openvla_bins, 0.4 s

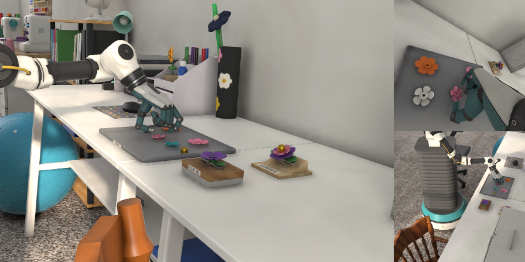R -102 7 1209, -5 98 21, 100 6 -3, 31, tips 16 15 108, 16 79 109, 6 43 74, -10 40 66, -21 39 60. Base. Camera 291, 5 -98 -22

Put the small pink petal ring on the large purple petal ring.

128 133 129 128 128 128 72 128 130 128 128 125 128 128 128 128 128 128 128 128 128 128 128 128 128
